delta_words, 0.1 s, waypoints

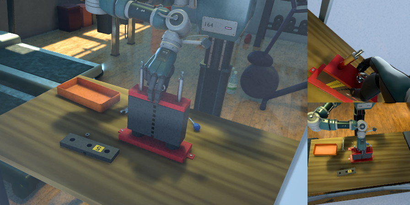R 48 402 763, -7 100 4, -43 1 -90, 50, tips 15 15 124, 24 80 125, 6 80 126, -10 42 56, -22 42 51. Base. Camera 1395, 4 49 87, 100 -7 0

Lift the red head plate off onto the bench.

R left 1 up 5 near 1 tipnear 1 close 14t502532492i499483497m500484495r500501499l501499500 B500500500
